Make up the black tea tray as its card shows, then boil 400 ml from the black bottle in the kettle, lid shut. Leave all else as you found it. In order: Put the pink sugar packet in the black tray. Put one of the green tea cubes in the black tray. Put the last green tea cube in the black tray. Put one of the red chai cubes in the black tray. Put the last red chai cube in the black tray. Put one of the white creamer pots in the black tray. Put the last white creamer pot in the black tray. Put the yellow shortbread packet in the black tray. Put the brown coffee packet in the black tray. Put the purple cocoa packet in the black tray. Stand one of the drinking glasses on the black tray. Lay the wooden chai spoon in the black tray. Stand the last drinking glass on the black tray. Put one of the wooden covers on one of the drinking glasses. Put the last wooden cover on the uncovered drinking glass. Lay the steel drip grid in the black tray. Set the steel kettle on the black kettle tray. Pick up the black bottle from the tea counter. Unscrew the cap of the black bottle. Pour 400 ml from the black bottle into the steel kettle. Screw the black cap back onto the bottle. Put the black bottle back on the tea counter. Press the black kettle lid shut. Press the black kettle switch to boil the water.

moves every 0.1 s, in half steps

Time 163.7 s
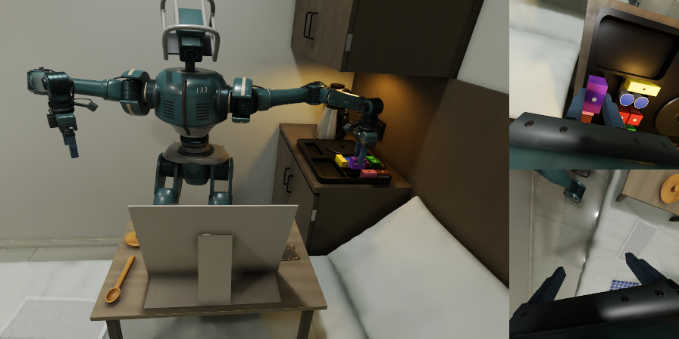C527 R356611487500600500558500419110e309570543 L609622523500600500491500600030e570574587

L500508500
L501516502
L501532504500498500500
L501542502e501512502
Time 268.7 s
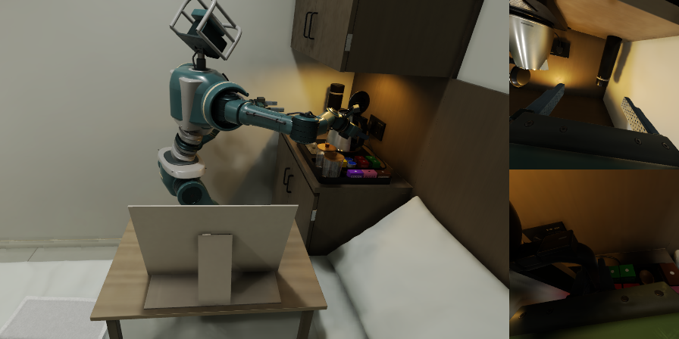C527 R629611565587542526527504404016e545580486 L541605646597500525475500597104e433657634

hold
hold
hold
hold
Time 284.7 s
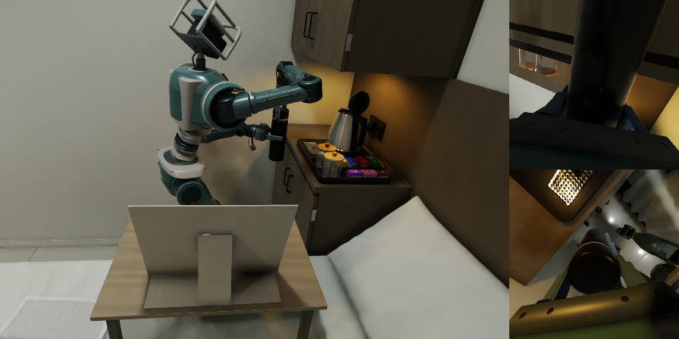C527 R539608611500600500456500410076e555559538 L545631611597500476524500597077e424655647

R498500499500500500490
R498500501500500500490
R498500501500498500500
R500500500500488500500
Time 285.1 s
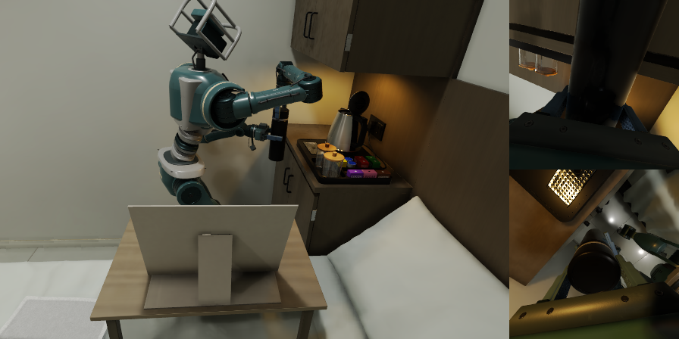C527 R539608611500600500456500410075e555559538 L545631611597500476524500597077e424656647

R499500498500474500500
R499500498500452500500
R497498497499428498500
R497498497498400499500e501504504
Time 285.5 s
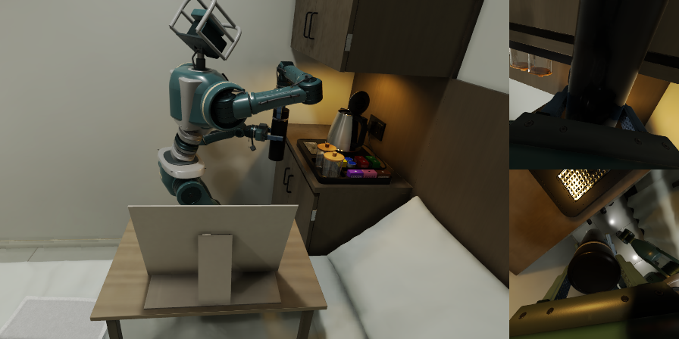C527 R539608611499600501477501403075e555561538 L545631612598500482518499598077e422657640

R498500499498382499500
R498500499499376498500
R498500501501382498500
R500498500502388499500
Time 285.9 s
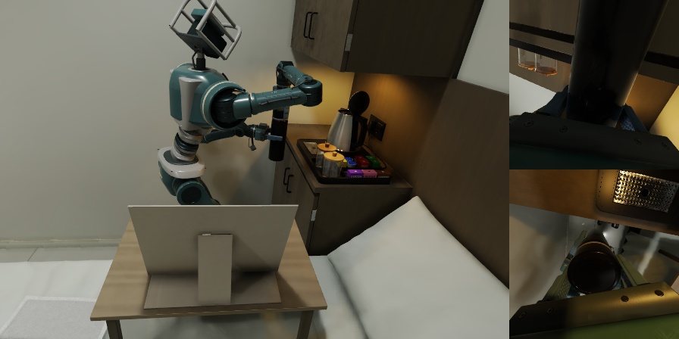C527 R539608611500600500557500418075e556563539 L545631611597499476524499597077e424655647

R500498500502388499500
R500498500502388499500
R498498501502386499500
R498500501502388499500
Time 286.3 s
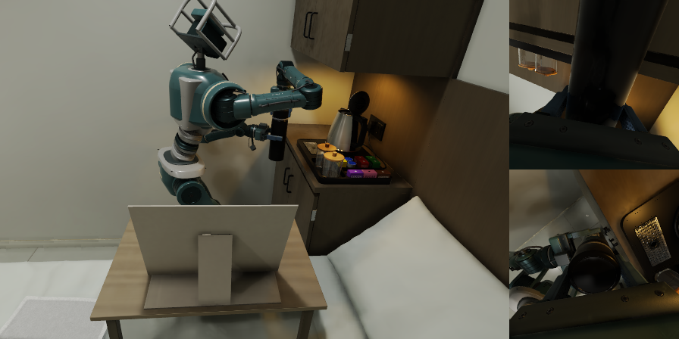C527 R539607611500600499599500484075e556566540 L545631611597500476524499597077e424655647

R499500502502388499500
R499498502502388501500
R499498502502386501500e501502496
R498498501502386501500e498484492
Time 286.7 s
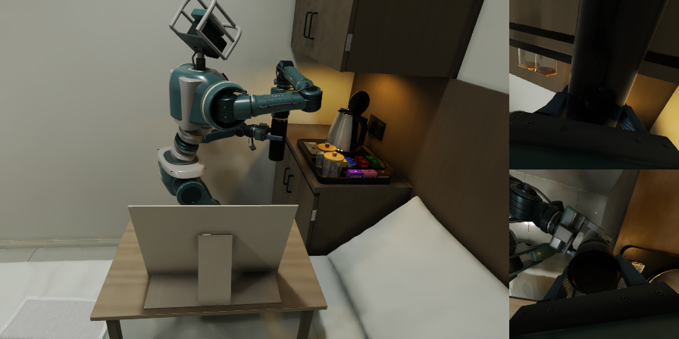C527 R539607611500600499579501561075e556568541 L545631611597500476524499597077e424655647

R498498501502388501500
R498498501502388501500
R498498501502386501500
R498498501502386501500e501502496
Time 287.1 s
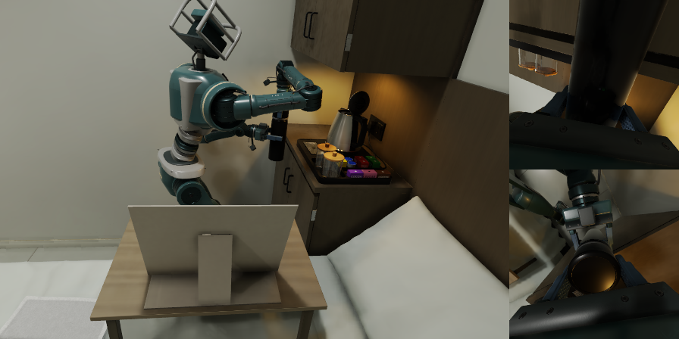C527 R539607611501600499511501599075e556568541 L545631611597500476524499597077e424656647

R496498501502388501500e498484494
R496498501502388501500
R496498501501390504500
R498500501501404504500
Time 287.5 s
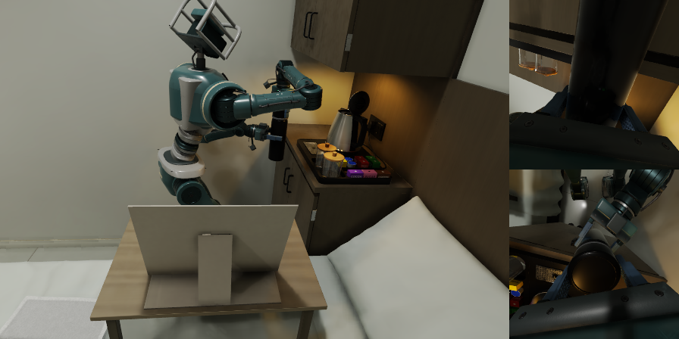C527 R539607611501600499436501577075e556567540 L545631611597500476524499597077e424655647

R498500501501426502500
R498498499501458502500
R498498499501484502500
hold
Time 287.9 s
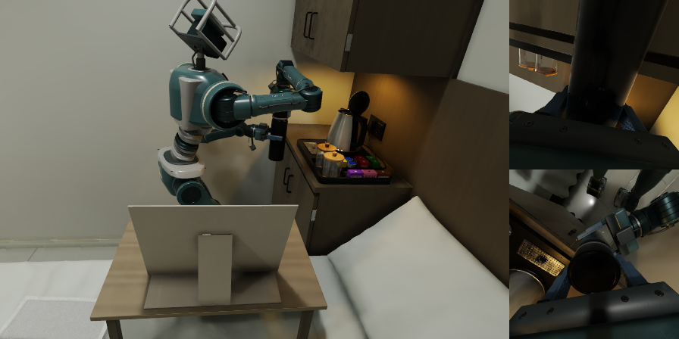C527 R539607611501600500414501550075e557568541 L545631611597500476524499597077e424655647

hold
hold
R496500501501502502513
hold
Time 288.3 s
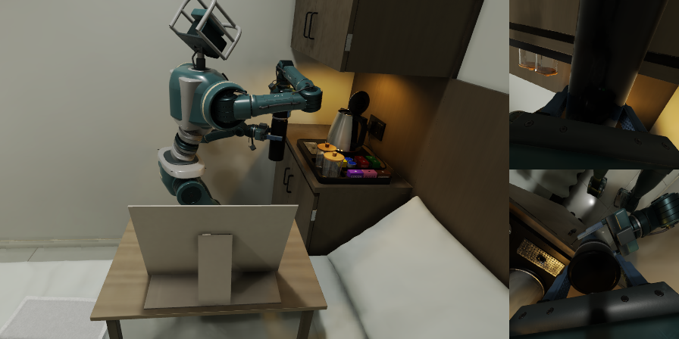C527 R539607611501600500413501550075e557568541 L545631611597500476524499597077e424655647

hold
R499500498501500502500
R501500498501514502500e499492496
R500500500500540500500
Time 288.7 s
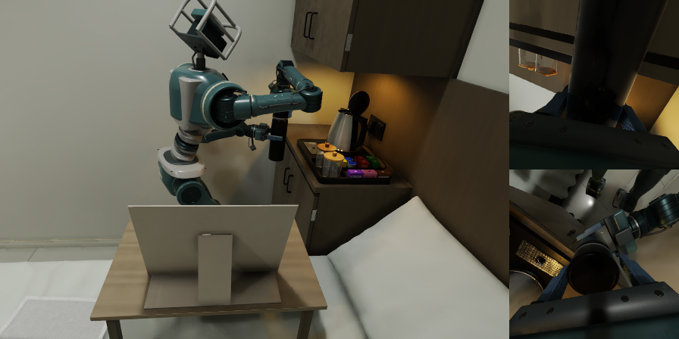C527 R539607611500600500415500553088e557568540 L545631611597500476524500597077e424655647

R500498500500570500500
R498498501500596500500
R499500498500610500500
R500500500500614500500
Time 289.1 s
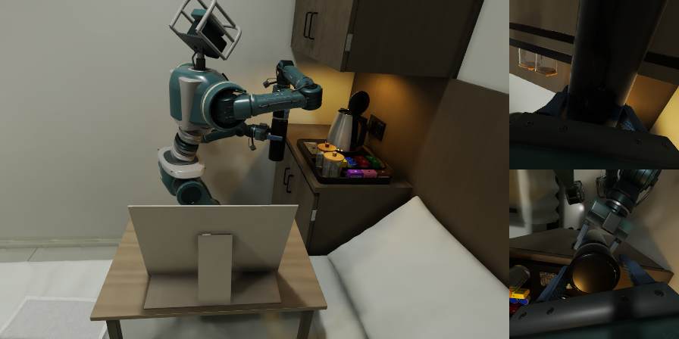C527 R539607611500600500454500589088e556566540 L545631611597500476524500597077e424655647

R500500500500614500500
R500498500500614500500e497480495
R499500498500614500500
R500500500500614500500
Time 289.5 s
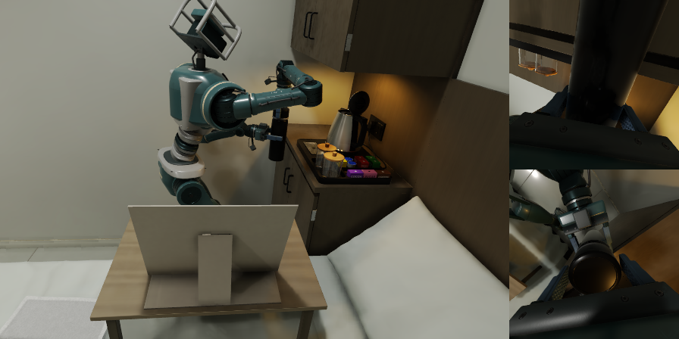C527 R539607611500600500534500594088e556563539 L545631611597500476524500597077e424655647

R500500500500616500500
R498498501500616500500
R498500499500614500500
R499500498500614500500e494478500
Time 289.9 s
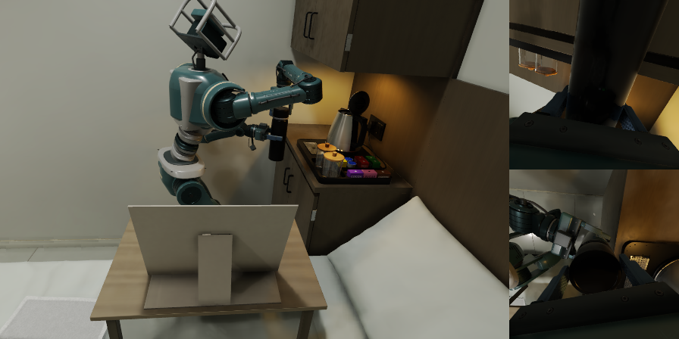C527 R539607611500600500592500538088e555560538 L545631611597500476524500597077e424655647

R500500500500614500500
R498498501500614500500
R500500500500616500500
R500500500500614500500
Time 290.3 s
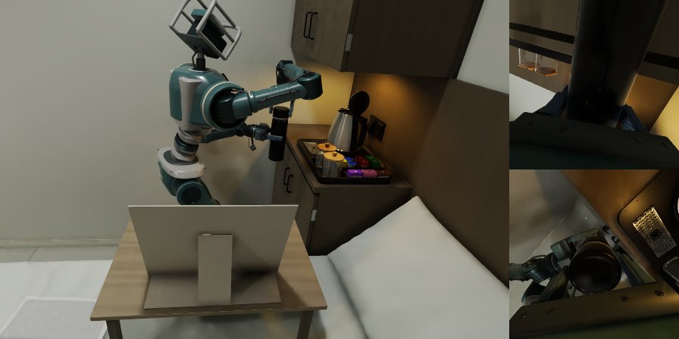C527 R539607611500600500586500449088e554556538 L545631611597500476524500597077e424655647

R500500500500604500500e491476498
R498498501500586500500
R499498498500558500500
R499500498500528500500
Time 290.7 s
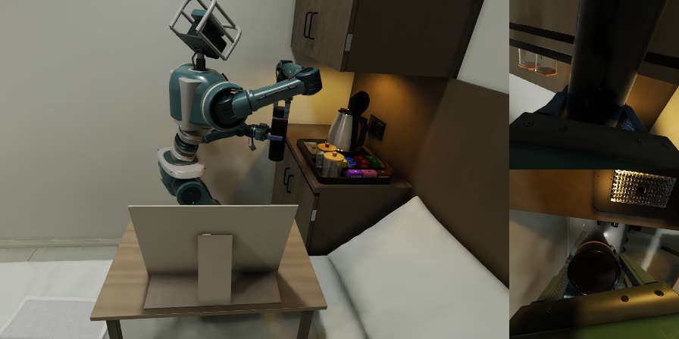C527 R539607611500600500540500408088e552552537 L545631611597500476524500597077e424656647

R500500500
hold
R500498500500498500460
R499500498500498500460
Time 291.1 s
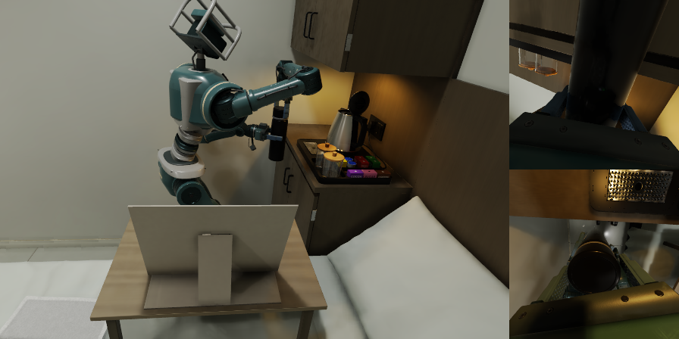C527 R539607611500600500537500407085e552552537 L545631611597500476524500597077e424656647

R499500498500500500460
R498500501500500500460
R498500501500500500490
R498500501500500500490
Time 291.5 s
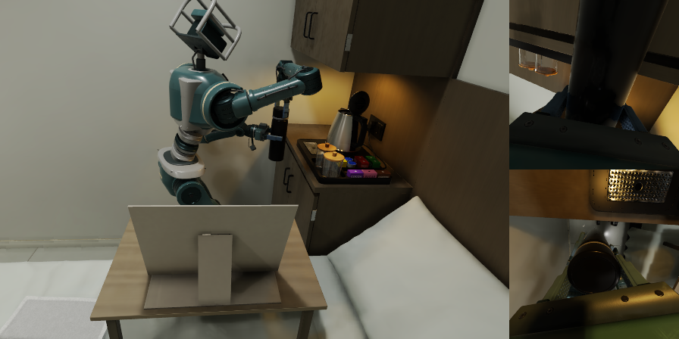C527 R539607611500600500537500407075e552552537 L545631611597500476524500597077e424656647

R500500500500500500490
hold
R500500500500486500500
R498498499500460500500
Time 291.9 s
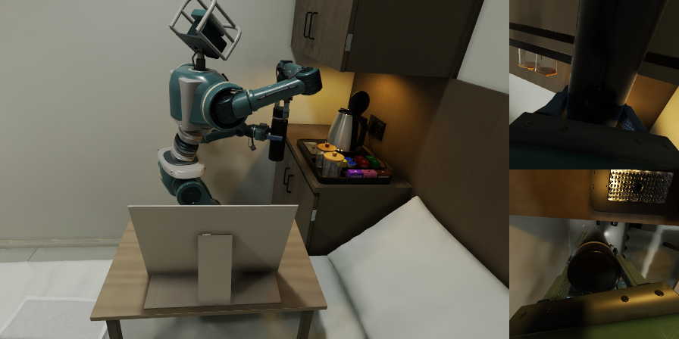C527 R539607611500600500538500407075e553552538 L545631611597500476524500597077e424656647

R498498499500430500500
R498498501500404500500
R500500500500390500500
R500498500500386500500
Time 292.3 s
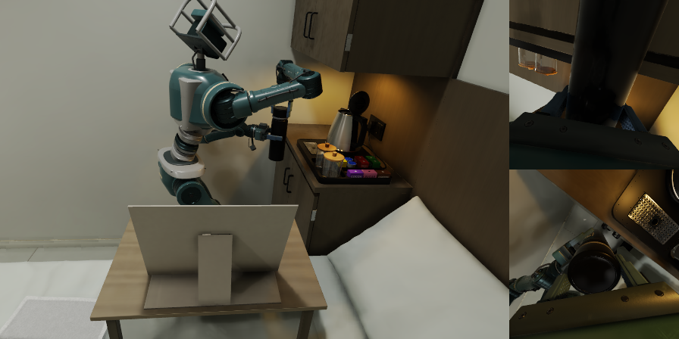C527 R539607611500600500587500450075e554556538 L545631611597500476524500597077e424656647

R500498500500386500500e504514501
R498498501502384499500
R498498501502386499500
R498498501502384499500
